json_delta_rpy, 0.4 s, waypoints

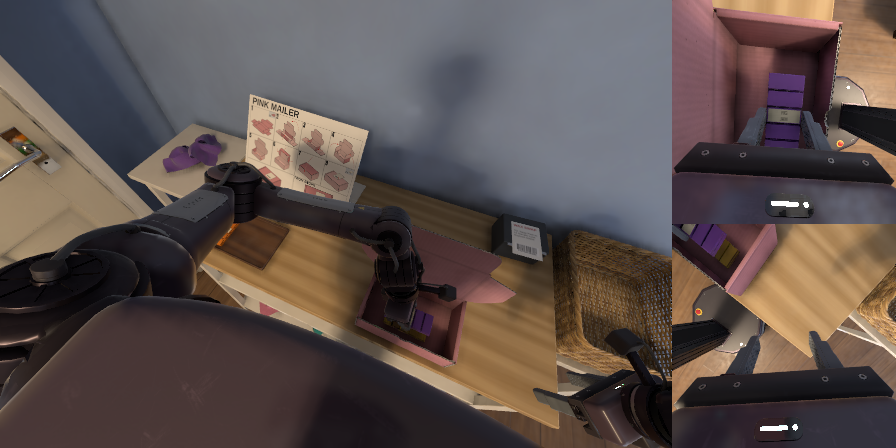R 298 -320 173, 17 18 -97, 70 -72 -1, 65. L 344 -59 78, 0 -33 -94, -100 0 0, 47. Base. Camera 120 26 701, 51 24 -82, 42 -91 0

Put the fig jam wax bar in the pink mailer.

{"right": {"position": {"x": 0.2, "y": 0.4, "z": 0.2}, "rotation": {"roll": -0.1, "pitch": 0.0, "yaw": 0.0}}, "left": {"position": {"x": 0.3, "y": -4.3, "z": -42.8}, "rotation": {"roll": -0.5, "pitch": -0.2, "yaw": 0.2}, "grip": 0.56}, "base": {"forward": 0.5, "left": 0.4, "turn_left": 0.0}}
